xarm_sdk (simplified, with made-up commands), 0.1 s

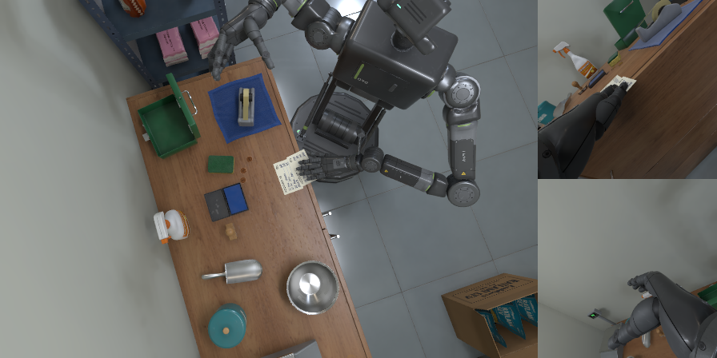R 362 -306 1465, 82 57 -7, 56 -82 -6, 96, tips 15 -12 123, 21 106 124, 4 106 125, -13 107 122, -28 104 102. L 332 -23 824, 13 -22 -97, -49 83 -25, 29, tips 55 -104 75, 27 -144 97, 4 -152 104, -18 -145 97, -39 -121 87. Camera 634 -110 2155, -12 -6 -99, -45 89 0
right.set_servo_cartesian([362.0, -306.2, 1464.8, -140.0, -84.4, -5.5])
right.set_gripper_position(850)
right.move_thumb(14.9, -12.0, 123.1)
right.move_index(21.1, 105.6, 124.2)
right.move_middle(3.9, 106.3, 125.3)
right.move_ring(-12.5, 106.7, 121.6)
right.move_little(-28.2, 104.3, 102.2)
left.set_servo_cartesian([332.0, -23.0, 824.4, -165.2, 0.2, -149.4])
left.set_gripper_position(259)
left.move_thumb(55.3, -103.7, 74.5)
left.move_index(27.0, -143.6, 96.6)
left.move_middle(4.3, -152.3, 103.7)
left.move_ring(-17.9, -145.2, 96.9)
left.move_little(-39.3, -121.4, 87.4)

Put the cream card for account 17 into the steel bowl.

right.set_servo_cartesian([362.2, -306.0, 1464.8, -140.5, -84.3, -5.0])
left.set_servo_cartesian([331.9, -22.7, 826.0, -164.8, -0.3, -149.4])
left.set_gripper_position(242)
left.move_thumb(55.5, -103.6, 74.5)
left.move_index(27.0, -143.5, 96.7)
left.move_middle(5.0, -151.5, 104.4)
left.move_ring(-17.9, -145.1, 97.0)
left.move_little(-39.5, -122.8, 85.1)
